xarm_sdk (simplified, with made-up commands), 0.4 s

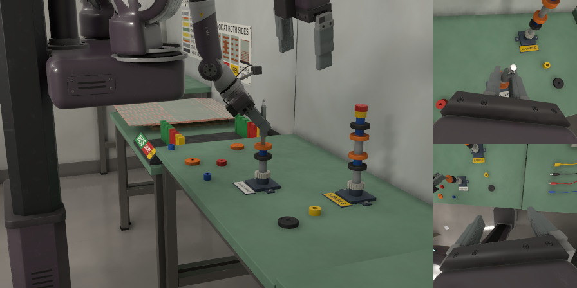R 323 -257 438, 23 23 -95, 17 -97 -19, 94. L 485 222 179, 62 -22 -75, -34 -94 -1, 22. Base. Camera -171 -1098 543, 35 90 -27, 93 -36 -1
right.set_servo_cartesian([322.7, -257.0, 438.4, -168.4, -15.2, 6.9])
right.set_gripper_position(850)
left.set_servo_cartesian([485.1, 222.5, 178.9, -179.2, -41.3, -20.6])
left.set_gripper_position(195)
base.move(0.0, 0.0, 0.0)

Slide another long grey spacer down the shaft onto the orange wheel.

right.set_servo_cartesian([323.3, -256.7, 438.2, -168.4, -15.1, 6.9])
left.set_servo_cartesian([485.8, 223.2, 155.0, -179.1, -41.3, -20.6])
left.set_gripper_position(0)
base.move(0.1, 0.1, 0.0)
